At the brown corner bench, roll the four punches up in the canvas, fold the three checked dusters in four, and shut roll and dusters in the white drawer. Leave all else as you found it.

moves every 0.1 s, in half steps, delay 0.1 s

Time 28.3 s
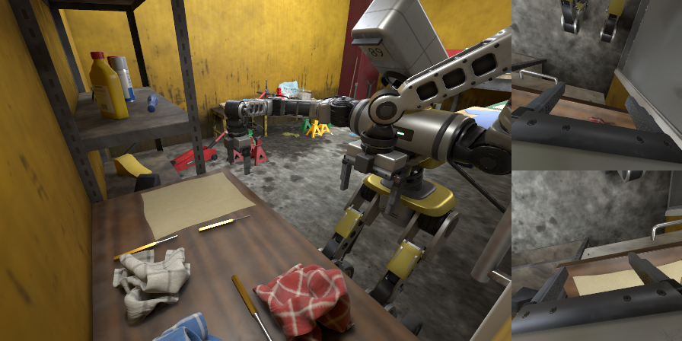C528 R483603454500600500555500416110e518560515 L564583370500600500555500416110e622492348

hold
E508502
E527506
E556512
E588518
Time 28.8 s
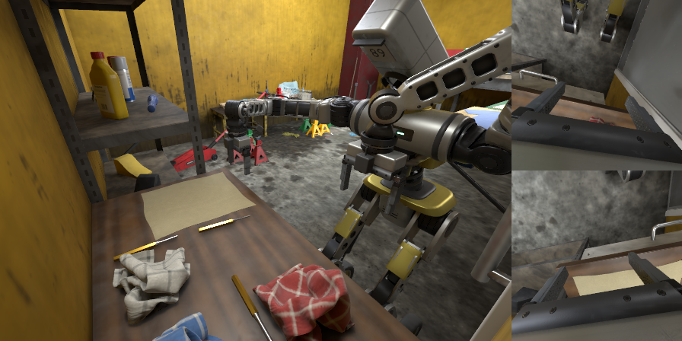C528 R483603454500600500555500416110e518560515 L564583370500600500555500416110e622492348

E617524
E639529
E652532
E657533
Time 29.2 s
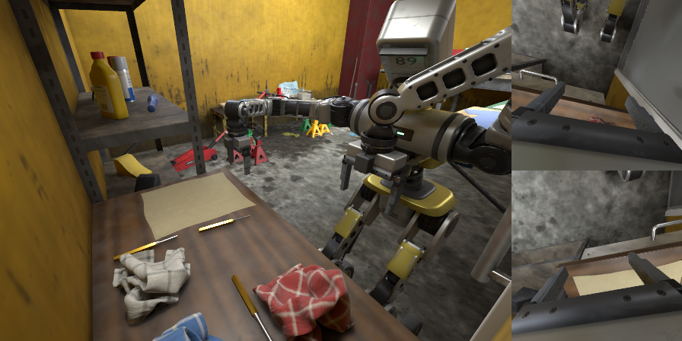C528 R483603454500600500555500416110e518560515 L564583370500600500555500416110e622492348

E653532
E639529
E617524
E588518
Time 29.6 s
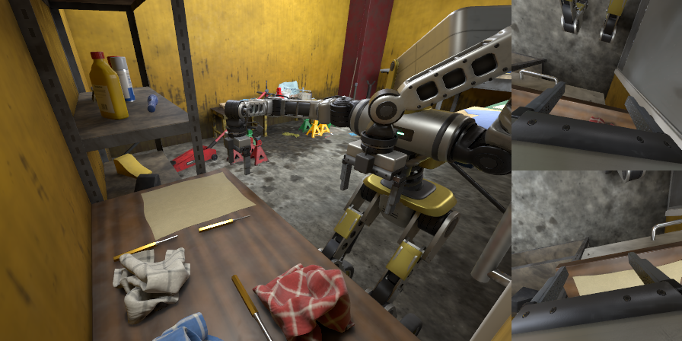C528 R483603454500600500555500416110e518560515 L564583370500600500555500416110e622492348

E554511
hold
hold
hold
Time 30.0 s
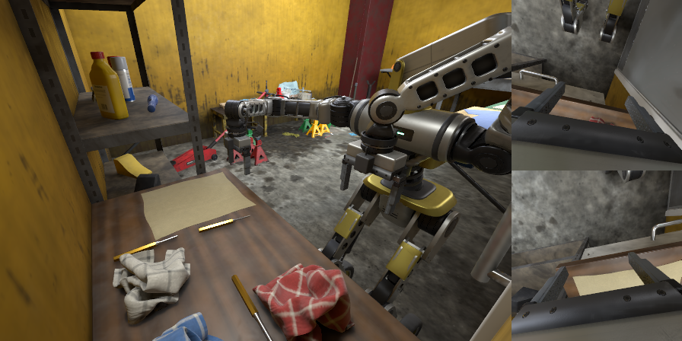C528 R483603454500600500555500416110e518560515 L564583370500600500555500416110e622492348

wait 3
E499500
E488500
E464499
E432498
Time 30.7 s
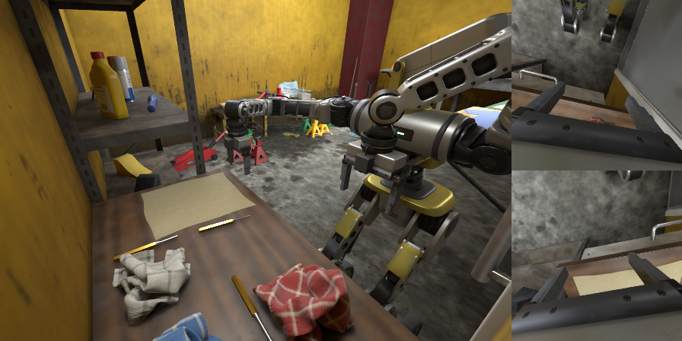C528 R483603454500600500555500416110e518560515 L564583370500600500555500416110e622492348

E400496
E374495
E357494
E352494
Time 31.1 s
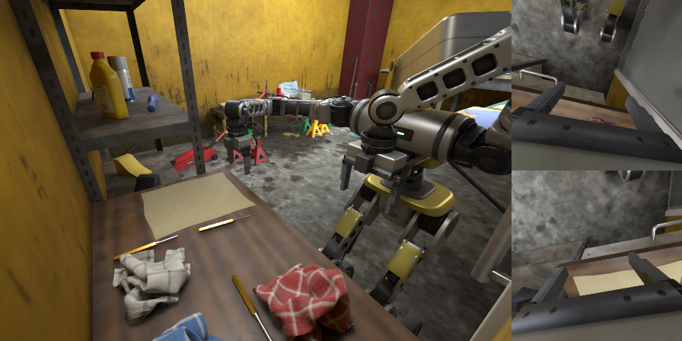C528 R483603454500600500555500416110e518560515 L564583370500600500555500416110e622492348

E358494
E376495
E403496
E438498
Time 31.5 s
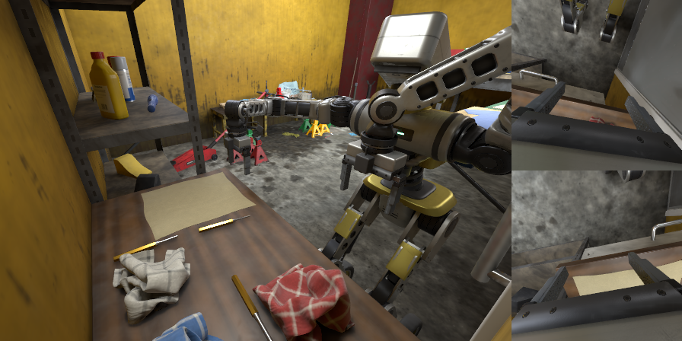C528 R483603454500600500555500416110e518560515 L563583370500600500555500416110e622492348

hold
hold
hold
hold
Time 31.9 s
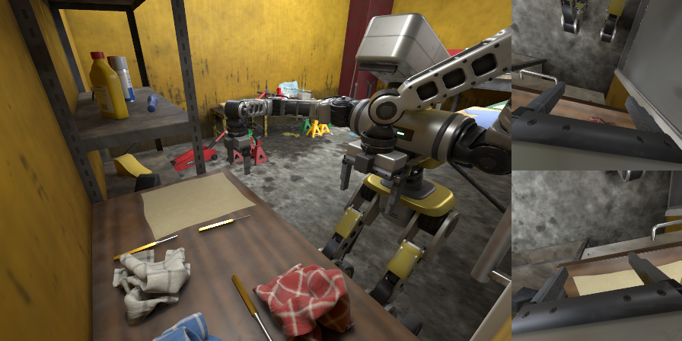C528 R483603454500600500555500416110e518560515 L564583370500600500555500416110e622492348

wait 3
R500496500 L500496500
R500486500e500486500 L500486500e500486500
R500472500e500470500 L500472500e500470500
R500460500e500460500 L500460500e500460500
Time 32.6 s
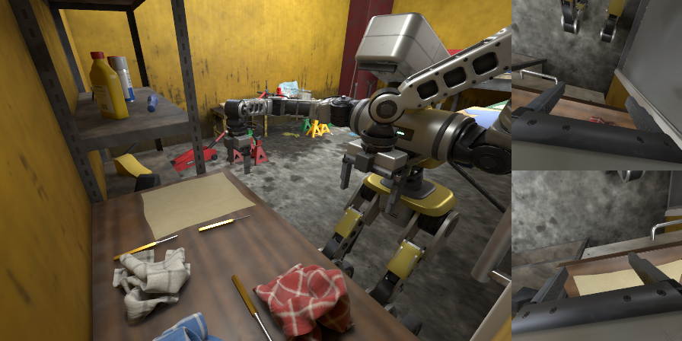C528 R483600454500600500555500416110e518557515 L563581370500600500555500416110e622489348

R500452500e500458500 L500452500e503458499
R500448500e498456499 L500448500e506458499
R500454500e500458500 L500454500e503460499
R500460500e500462500 L500460500e500460500
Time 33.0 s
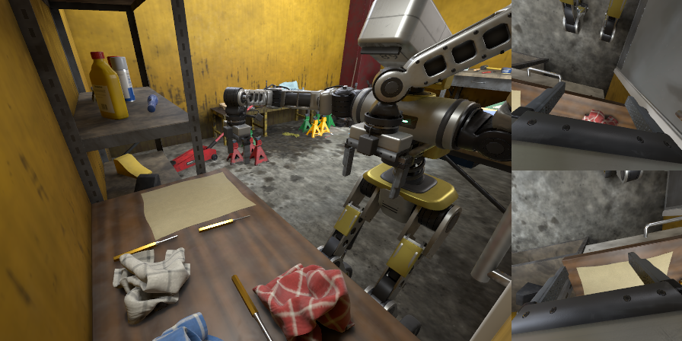C528 R483591454500600500555500416110e518550515 L564571370500600500554500416110e623482348

R500462500e500462500 L500462500e498460499
R500462500e500458500 L500462500e498458499
R500460500e500458500 L500460500e499458502
R500460500e500460500 L500460500e499458502
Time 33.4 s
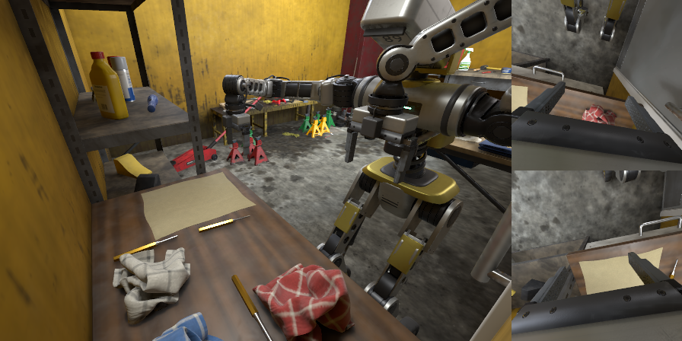C528 R483581454500600500555500416110e518538515 L564561370500600500555500416110e623471348

R500460500e500458500 L500460500e500458500
R500460500e500458500 L500460500e498458499
R500458500e500458500 L500458500e500458500
R500458500e500458500 L500458500e500460500
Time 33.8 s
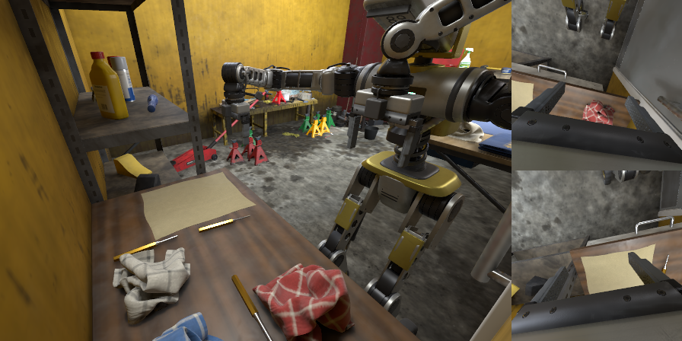C528 R483573454500600500555500416110e518532515 L564553370500600500555500416110e623464348

R500464500e502460501 L500464500e497460501
R500476500e502466501 L500476500e493464500
L500490500e494480501
hold
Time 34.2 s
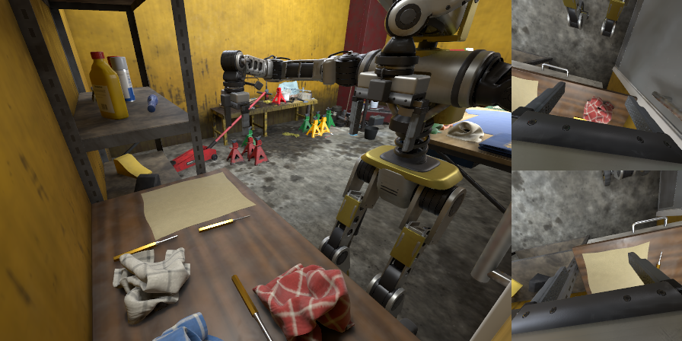C528 R483565454500600500555500416110e518522515 L564545370500600500554500416110e622454348

L500500500
hold
hold
R500498500 E500499
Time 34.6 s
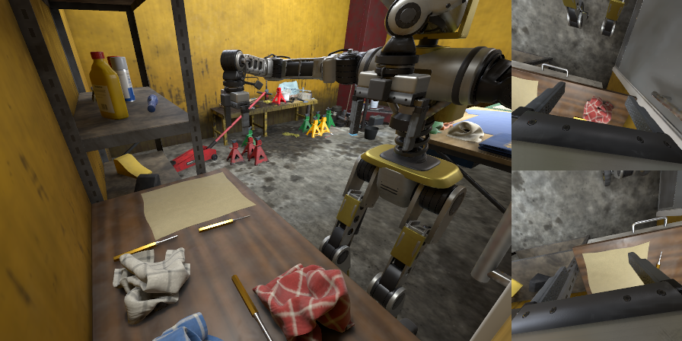C528 R483566454500600500555500416110e518523515 L564546370500600500555500416110e622455348

E500485
E500461
E500441
E500438
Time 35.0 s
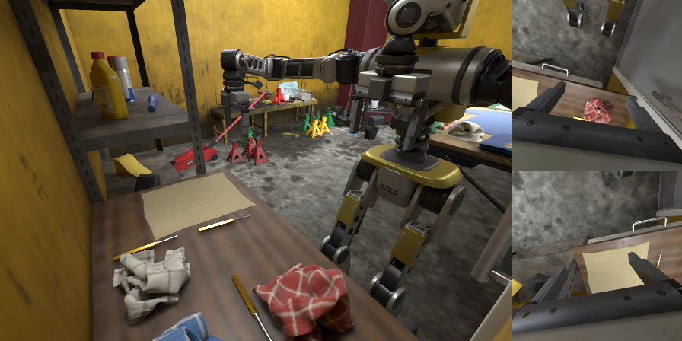C528 R483565454500600500555500416110e518523515 L564546370500600500555500416110e622455348

E500457
hold
hold
hold
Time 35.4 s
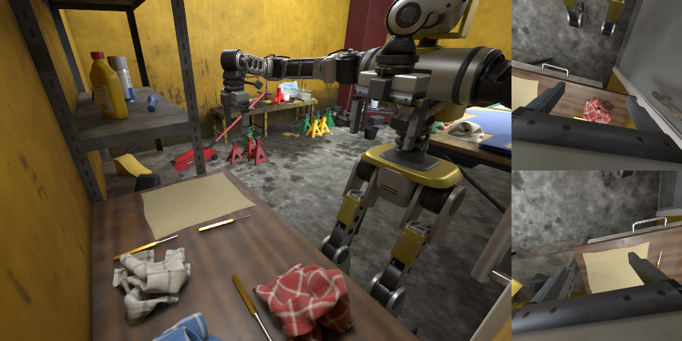C528 R483565454500600500555500416110e518523515 L564546370500600500555500416110e622455348

hold
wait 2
R503500499500508500500
R506502499500516500496
R511504498500526500500
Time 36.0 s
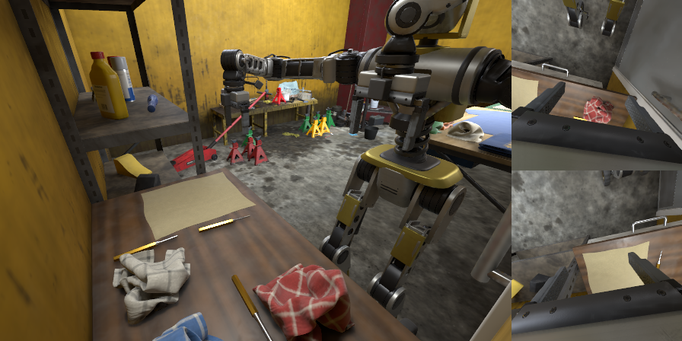C528 R483565454500600500553500415110e518523515 L564546370500600500555500416110e622455348

R515504495500532500495
R515504495500534500500
R513504494500536500497
R513506494500536500500
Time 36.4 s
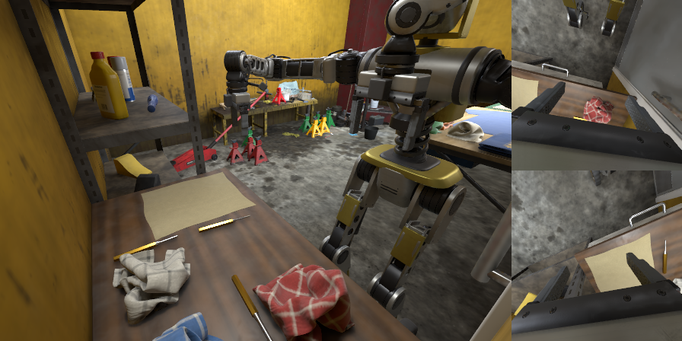C528 R486566453500600500532500405104e519523516 L564545370500600500555500416110e622455348

R515506495500534500500
R514504497500534500500
R514504497500536500495
R515504495500536500500
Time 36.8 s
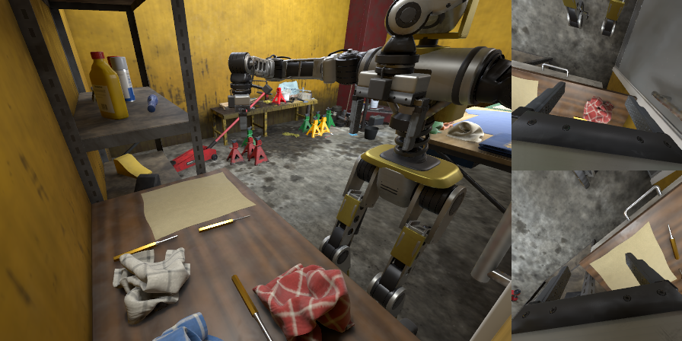C528 R489567452500600500502500400096e519523517 L564545370500600500555500416110e622455348

R515504495500534500500
R515506495500534500500
R515506495498536499495
R513504494498536499500
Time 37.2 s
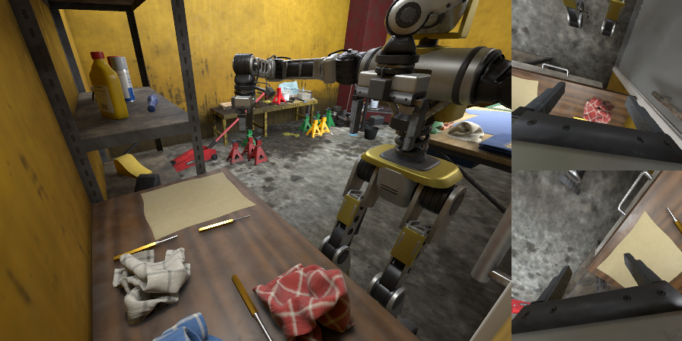C528 R492569451500600500475500403091e520524517 L564545370500600500555500416110e622455348

R513504494500534500497
R515504495500534500500
R515506495500536500500
R514506497500536500500
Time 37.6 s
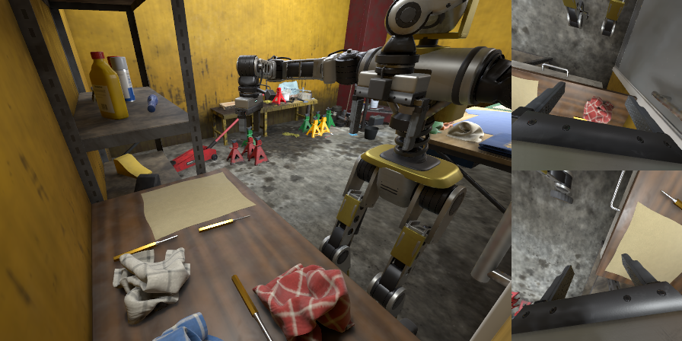C528 R495569450500600500453500411088e520524517 L564545370500600500555500416110e622455348

R514506497500536500495
R515504495500534500500
R513504494500534500500
R513504494500536500500
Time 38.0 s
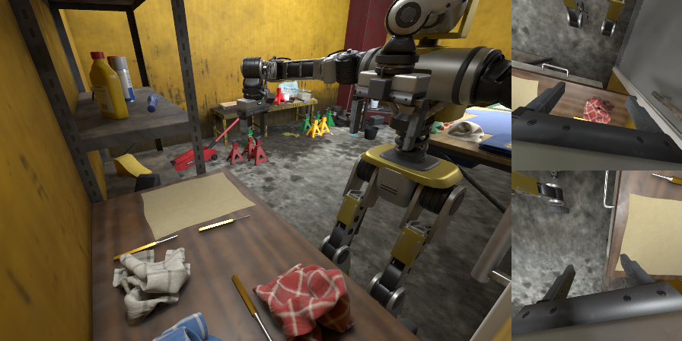C528 R498571449500600500431500427083e520524518 L564545370500600500555500416110e622455348

R515506495500536500495
R515506495500534500500e501494503
R515506495500534500497
R515504495500536500500
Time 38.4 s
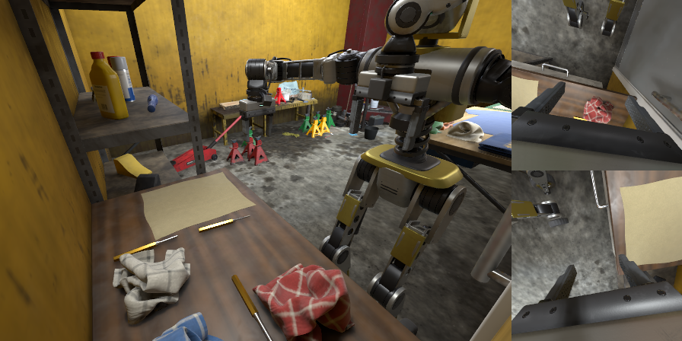C528 R501572448500600500414500448078e520524517 L563545370500600500555500416110e622454348

R515506495498536499500
R515506495498534499500
R514506497501536498495
R515506495500536500500
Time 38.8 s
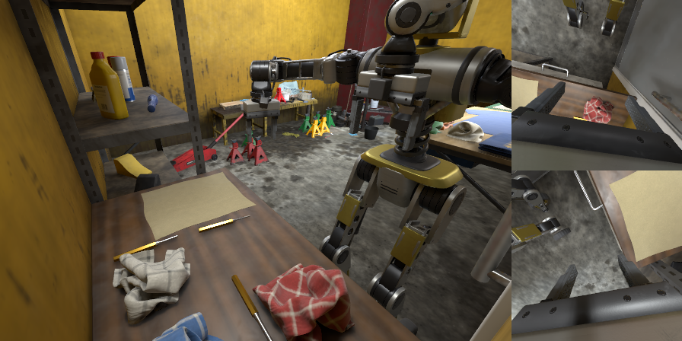C528 R505573447500600499404500473075e520524518 L564545370500600500555500416110e622454348

R515506495500534500497
R515506495500534500500
R515506495500536500500
R515506495500536500500
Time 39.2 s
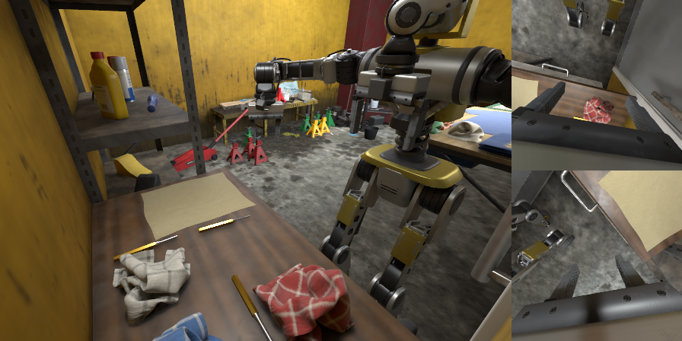C528 R508575446500600500400500504067e520525517 L564545370500600500555500416110e622454348

R515506495500534500495
R515506495500534500500
R515506495500536500500
R515506495500536500500
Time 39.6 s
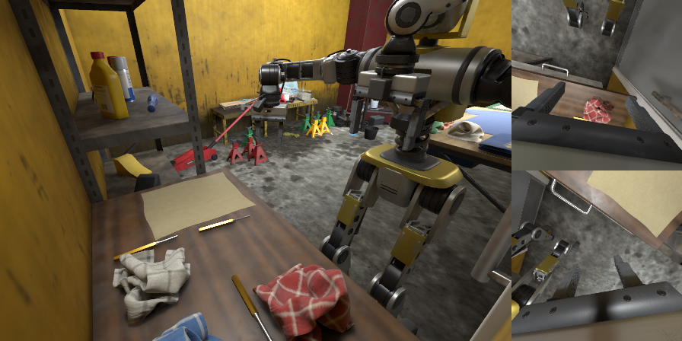C528 R512576445500600500405500530062e520526517 L564545370500600500555500416110e622454348

R515506495500534500495
R515506495500534500500
R513506494500536500497
R513506494500536500500
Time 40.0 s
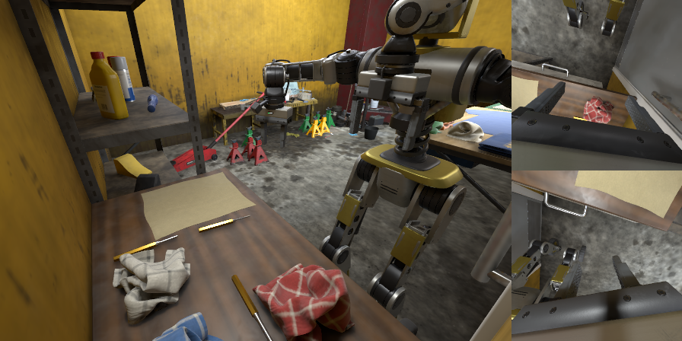C528 R514577444500600500414500552057e519527516 L564545370500600500555500416110e622454348

R515506495500536500500
R517506496500536500500
R515506495500534500496e497496498
R512504496500526500500
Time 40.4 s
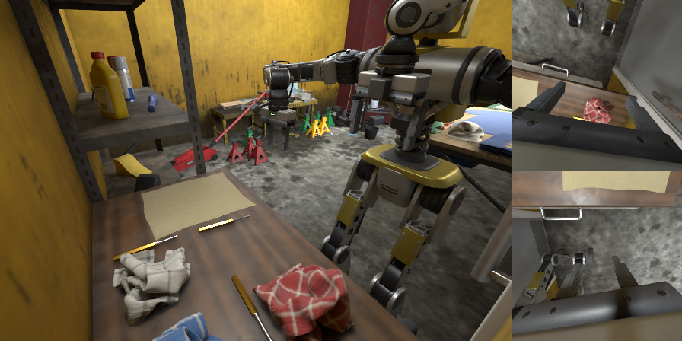C528 R518578443500600500432500573054e519528515 L564545370500600500555500416110e622454348

R508502498500518500500
R504502498500510500500
hold
R500500500
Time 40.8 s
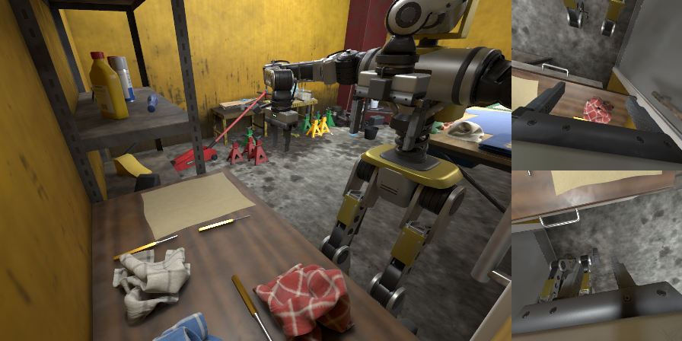C528 R520579442500600500444500583050e518527514 L564545370500600500555500416110e622455348

hold
hold
R500490500e500490500 L500490500e500490500
R500474500e500474500 L500474500e500472500
R500458500e500460500 L500458500e500460500
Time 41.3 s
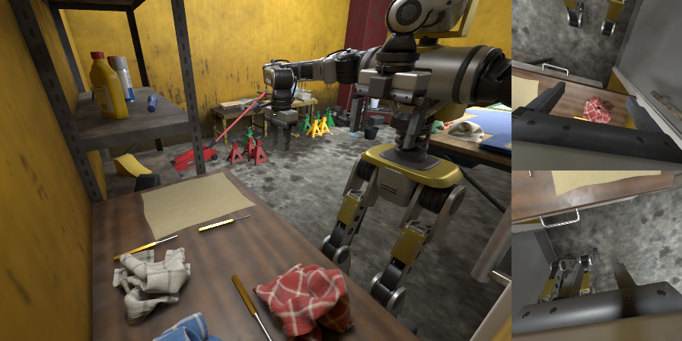C528 R520576442500600500444500583050e518525515 L563543370500600500555500416110e622452348

R500454500e500456500 L500454500e500458500
R500458500e500458500 L500458500e500458500
R500470500e502466501 L500470500e497464501
hold
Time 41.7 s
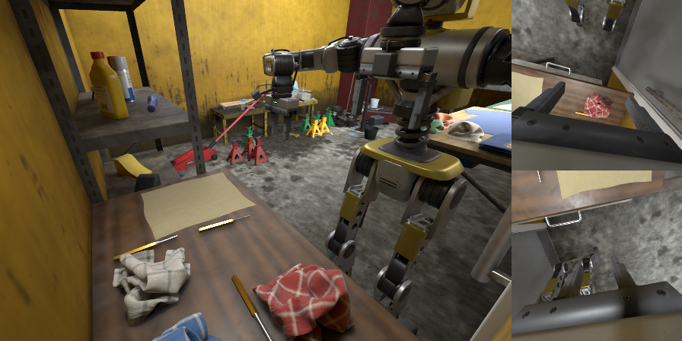C528 R520567442499600500444500583050e518516515 L563534370500600500555500416110e622443348

hold
L500500500
hold
hold
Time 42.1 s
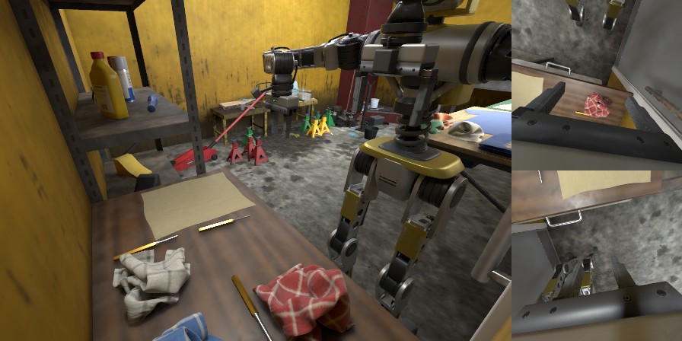C528 R520567442500600500444500583050e518515514 L564534370500600500555500416110e622443348

hold
R501500498498500499500
R507502493496500495500
R514502485493500493500
R521504475489500491500
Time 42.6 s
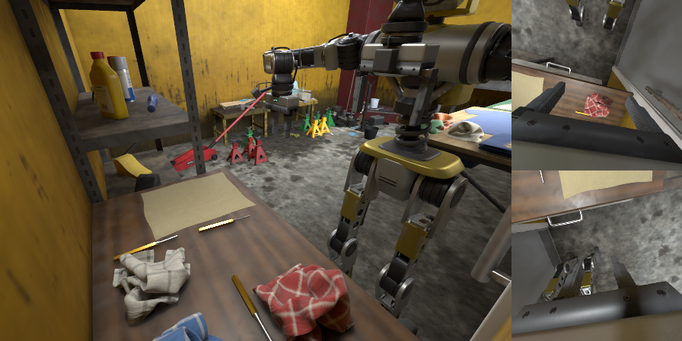C528 R521568441502600498444503583050e518516514 L564533370500600500555500416110e622443348

R526504467484498487500
R534502458479498484500
R543500452477500480500
R548496445472502477500
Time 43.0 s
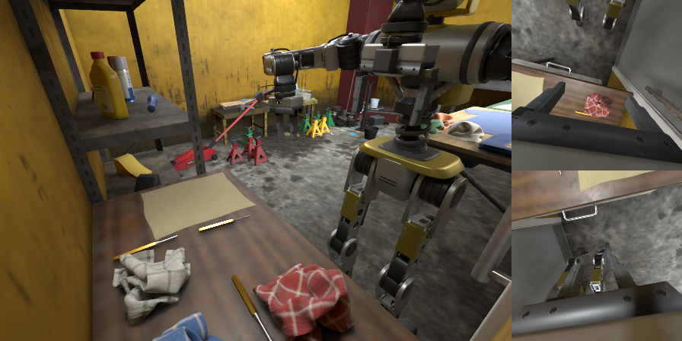C528 R527568433512598485444519581050e518518513 L564533370500600500555500416110e622443348

R552490438470502473500e498506496
R558482433467502469500e495506492
R560474429464506467500
R560464427462510463500
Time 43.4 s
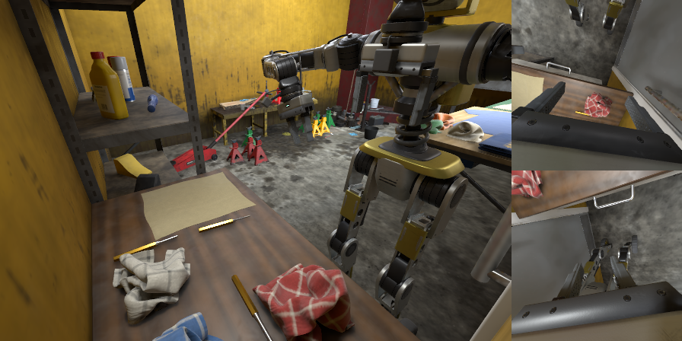C528 R538566421529590466451544575050e517519512 L564534370500600500555500416110e622443348

R558452425461512461500
R551442426460516459500e500516493
R541432426457522456500e502514497
R530426429459526452500e502520497
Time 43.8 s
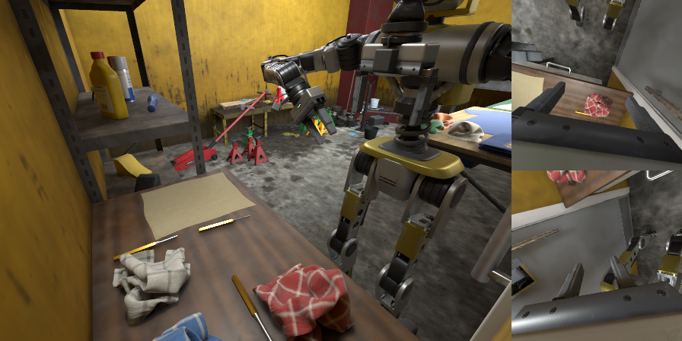C528 R551554403548560436479578559050e517524510 L563533370500600500555500416110e622443348

R515420433461528451500e503524492
R499418440462532449500e504526493
R478420445464538448500e504526493
R461426453468542446500e505528492
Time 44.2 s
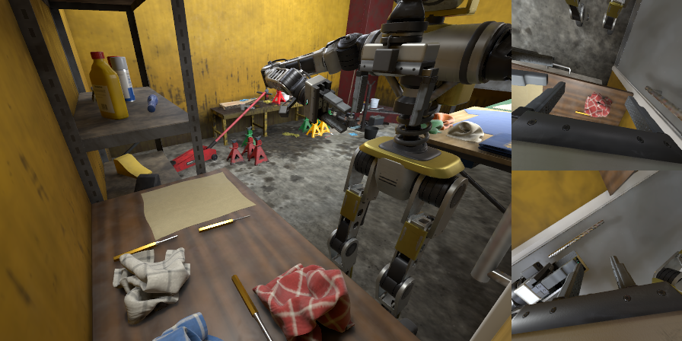C528 R553539390548525416517591537050e517528508 L564534370500600500555500416110e622443348

R444438461473544447500e507528493
R429452470475546446500e507528493
R418466480480550446500e508530491
R414482489485550445500
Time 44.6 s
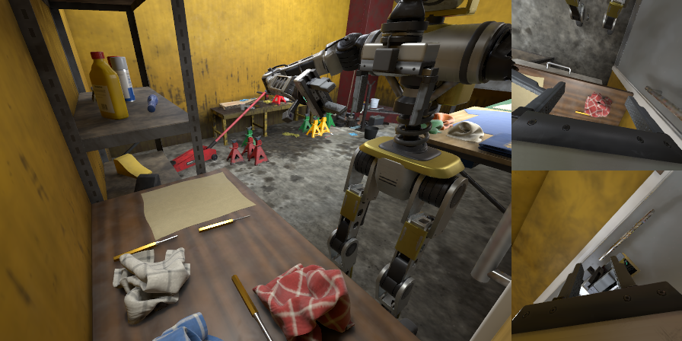C528 R539524381515488402564576501050e519535506 L564534370500600500555500416110e622443348

R414498497489550443500
R419512504492548442500
R426528511498546444500e509532482
R434546517503544444500
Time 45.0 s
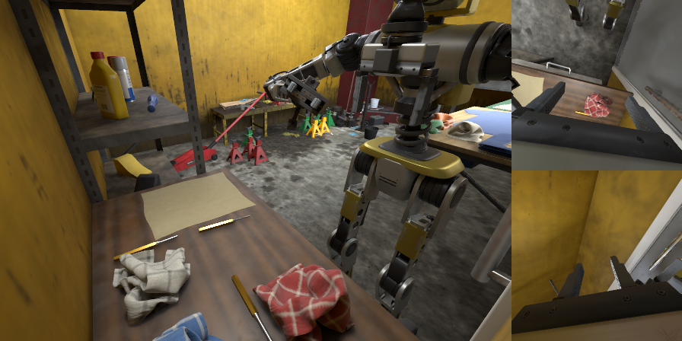C528 R523524381477483404584547472050e520540504 L564533370500600500555500416110e622443348

R445560522506542447500
R455570528511540450500
R468576534516538453500
R482580536519534455500
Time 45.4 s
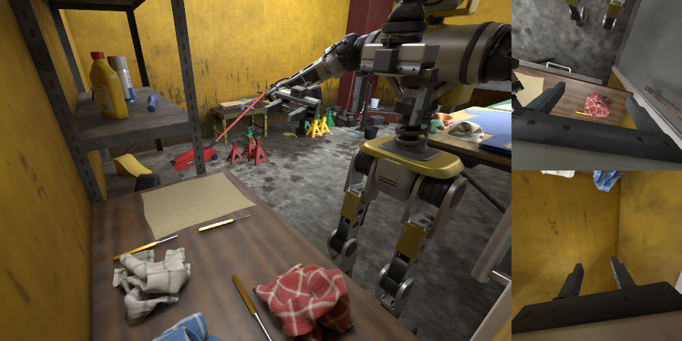C528 R511537386445504416583514446050e522546500 L564533370500600500555500416110e622443348

R492578538520532458500
R501576539521528464500
R508570539522524466500
R513562539521520471500
